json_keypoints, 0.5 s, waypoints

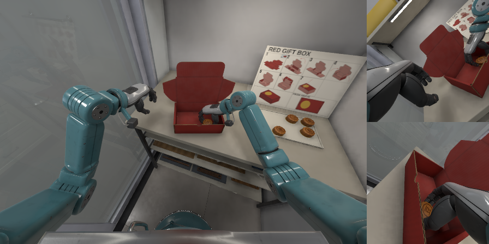R 559 -123 820, 0 0 -100, 61 79 0, 45, tips 15 16 125, 21 75 125, 4 75 126. L 520 129 979, 35 -14 -93, -86 35 -38, 36, tips 15 -22 124, 21 -72 125, 4 -73 125. Base. Head 0 50. Camera 166 0 1305, 64 0 -77, 0 -100 0
{"right": {"points": [559.4, -123.0, 940.1, 539.3, -148.3, 820.1, 579.0, -97.2, 820.1], "thumb": [15.4, 15.6, 124.6], "index": [21.2, 75.2, 125.3], "middle": [4.3, 75.4, 125.5]}, "left": {"points": [478.2, 146.5, 1089.9, 495.9, 139.2, 968.2, 543.8, 119.5, 989.2], "thumb": [15.3, -21.7, 124.2], "index": [21.3, -72.3, 125.2], "middle": [3.6, -72.7, 125.3]}, "base": [0.0, 0.0, 0.000], "head": [-0.001, 0.881]}

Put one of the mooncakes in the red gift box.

{"right": {"points": [559.5, -123.0, 940.3, 534.5, -154.5, 820.3, 583.9, -91.1, 820.3], "thumb": [15.3, 5.8, 124.6], "index": [21.3, 86.0, 125.3], "middle": [4.3, 86.3, 125.6]}, "left": {"thumb": [15.4, -21.4, 124.2], "index": [21.2, -72.8, 124.9], "middle": [3.7, -73.1, 124.9]}}
